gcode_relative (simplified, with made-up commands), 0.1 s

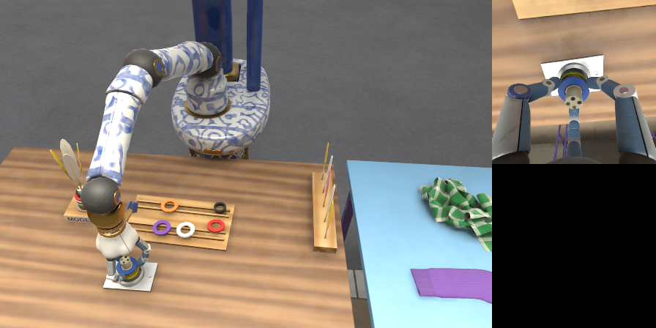R 664 -115 57, 0 0 -100, 62 79 0, 46, tips 0 -32 146, 26 15 146, -27 16 146. Base. Camera 1155 207 885, -72 -5 -69, -7 100 1

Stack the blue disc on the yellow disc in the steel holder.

G91 G1 X0.0 Y-0.1 Z-2.5 A0.0 B0.0 C0.0 S31.1
